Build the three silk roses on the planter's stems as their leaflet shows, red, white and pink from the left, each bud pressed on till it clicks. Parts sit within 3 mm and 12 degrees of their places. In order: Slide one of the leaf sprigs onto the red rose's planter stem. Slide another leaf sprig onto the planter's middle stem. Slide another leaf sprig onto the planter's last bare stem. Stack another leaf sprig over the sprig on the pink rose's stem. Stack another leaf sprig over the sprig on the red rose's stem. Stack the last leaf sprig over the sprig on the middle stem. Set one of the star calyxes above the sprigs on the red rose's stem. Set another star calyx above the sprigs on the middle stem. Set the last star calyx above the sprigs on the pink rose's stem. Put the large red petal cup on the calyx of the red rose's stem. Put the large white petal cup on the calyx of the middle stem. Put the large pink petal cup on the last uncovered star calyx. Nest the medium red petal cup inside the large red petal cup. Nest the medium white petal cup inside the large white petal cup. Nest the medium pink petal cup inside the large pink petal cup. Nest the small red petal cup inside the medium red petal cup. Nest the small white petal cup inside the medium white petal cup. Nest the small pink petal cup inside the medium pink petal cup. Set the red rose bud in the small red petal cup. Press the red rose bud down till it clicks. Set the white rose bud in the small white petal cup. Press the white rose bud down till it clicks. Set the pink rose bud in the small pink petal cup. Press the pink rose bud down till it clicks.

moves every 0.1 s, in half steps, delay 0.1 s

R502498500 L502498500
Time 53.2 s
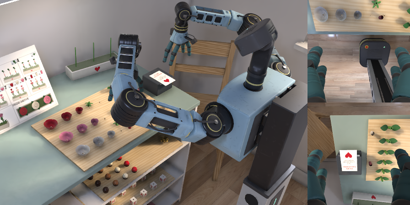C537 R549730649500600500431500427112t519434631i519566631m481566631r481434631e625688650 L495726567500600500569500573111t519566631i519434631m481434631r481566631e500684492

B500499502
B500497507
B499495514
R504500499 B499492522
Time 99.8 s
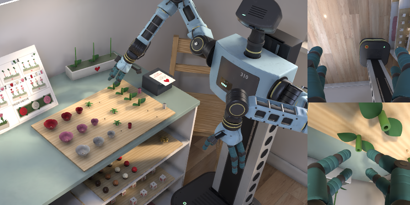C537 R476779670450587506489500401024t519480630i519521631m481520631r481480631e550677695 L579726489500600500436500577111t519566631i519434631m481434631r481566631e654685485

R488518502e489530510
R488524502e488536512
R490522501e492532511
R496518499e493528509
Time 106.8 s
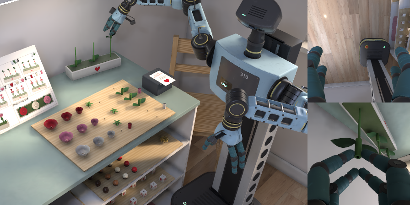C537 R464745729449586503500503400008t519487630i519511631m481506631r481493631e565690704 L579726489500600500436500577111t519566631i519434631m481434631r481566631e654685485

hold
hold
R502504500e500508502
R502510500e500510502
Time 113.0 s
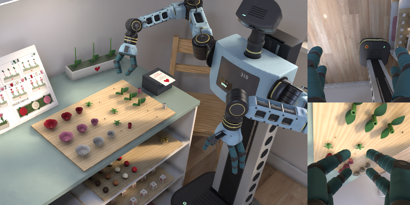C537 R491759651486586451597501475024t519480631i519520631m481521632r481480632e568696706 L579726489500600500436500577111t519566631i519434631m481434631r481566631e654685485

R544596485500462498500
R531586489500470500500
R519564495502480500500
R512542498
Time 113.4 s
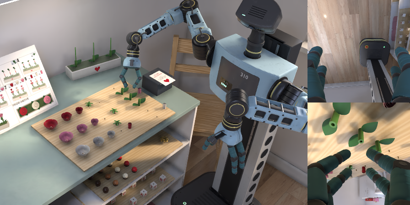C537 R498775649498586449600500496024t519480631i519520631m481521632r481480632e564699706 L579726489500600500436500577111t519566631i519434631m481434631r481566631e654685485

R506522501
hold
hold
R502500500
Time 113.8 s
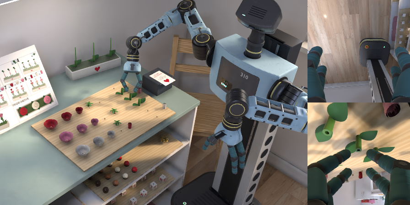C537 R499779649500587450600500499024t519480631i519520631m481521632r481480632e562700706 L579726489500600500436500577111t519566631i519434631m481434631r481566631e654685485

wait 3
R503504495
R502510490
R504518483e490510500
R504524483
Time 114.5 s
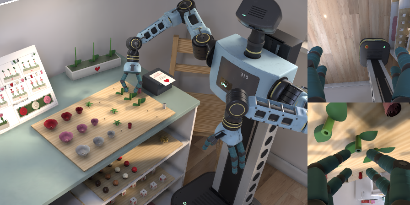C537 R499780648500587450600500499024t519480631i519520631m481521632r481480632e561701706 L579726489500600500436500577111t519566631i519434631m481434631r481566631e654685485

R502522488
R503516493
R502508498
hold
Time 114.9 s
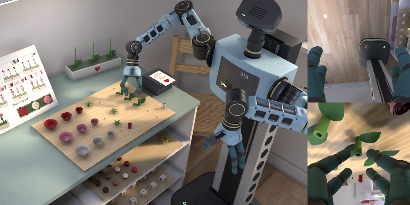C537 R499784646500587450600500499024t519480631i519520631m481521632r481480632e559702705 L579726489500600500436500577111t519566631i519434631m481434631r481566631e654685485

hold
hold
Rt500504500i500495500m500494499r500506499
hold
Rt500504501i500495500m500494500r500506500
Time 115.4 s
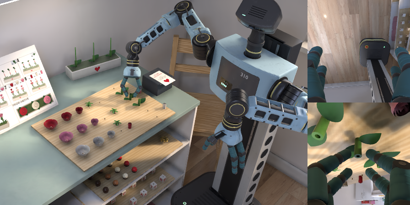C537 R499784646500587450600500499020t519482631i519518631m481518631r481482631e559702705 L579726489500600500436500577111t519566631i519434631m481434631r481566631e654685485

Rt500504500i500495500m500495500r500505500
Rt500505500i500495500m500495500r500505500
Rt500506500i500495500m500495500r500505500
Rt500503500i500497500m500495500r500505500
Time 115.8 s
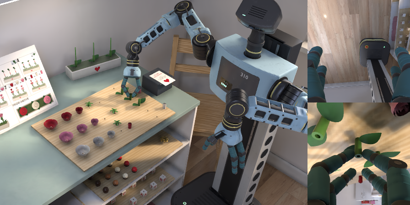C537 R499784646500587450600500499010t519487631i519513631m481512631r481488631e559702705 L579726489500600500436500577111t519566631i519434631m481434631r481566631e654685485

Rt500499500i500500499m500495500r500505500
Rm500495500r500505500
Rt500505498i500494498m500497498r500503498
hold
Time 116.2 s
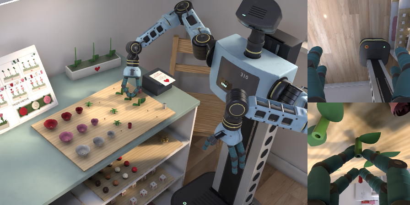C537 R499784646500587450600500499010t519486632i519513631m481507631r481493631e559702705 L579726489500600500436500577111t519566631i519434631m481434631r481566631e654685485

hold
R502492500t500503499r500501499
R502482502
R499464504500504500500
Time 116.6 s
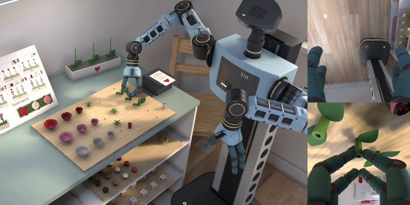C537 R499784646500587450600500499008t519488631i519512631m481507630r481493630e559702705 L579726489500600500436500577111t519566631i519434631m481434631r481566631e654685485

R493446509500508500500
R479432521500518500500
R463424536500528500500
R445422551498538500500e523490503
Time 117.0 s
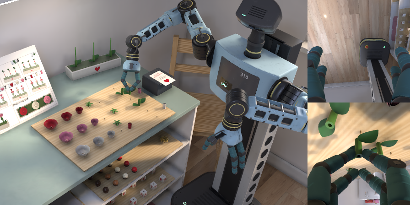C537 R496775648496587450600500493008t519488631i519512631m481507630r481493630e562700706 L579726489500600500436500577111t519566631i519434631m481434631r481566631e654685485

R435424562498544500500e514496502
R428428571498548500500e508496501
R429432577500548500500e504492499
R432436585500550500500e500490498
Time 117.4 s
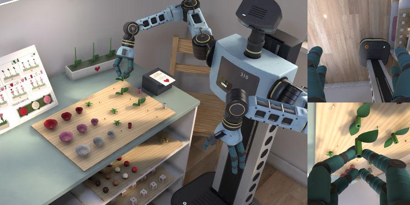C537 R485763658485586452595500469008t519488631i519512631m481507630r481493630e565698706 L579726489500600500436500577111t519566631i519434631m481434631r481566631e654685485

R439438592500550502500
R446440599500550502500
R455442606500550502500
R464446609500550502500
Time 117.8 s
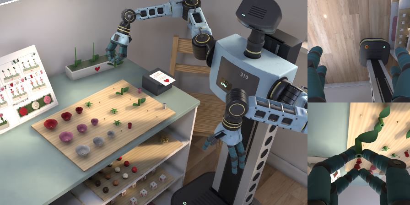C537 R475753674472586458582500443008t519488631i519512631m481507630r481493630e566696706 L579726489500600500436500577111t519566631i519434631m481434631r481566631e654685485

R470448614502550502500e508488499
R477452617502550500500
R484456620502550500500
R488462621500550500500
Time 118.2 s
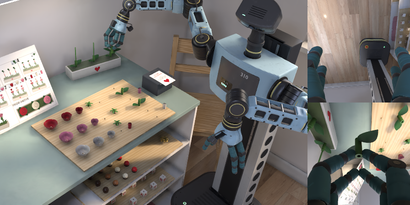C537 R469744693461587468563499422008t519488631i519512631m481507630r481493630e567694706 L579726489500600500436500577111t519566631i519434631m481434631r481566631e654685485

R490466623502550502500
R488472625502550502500
R486480621502548502500
R485492605502542502500
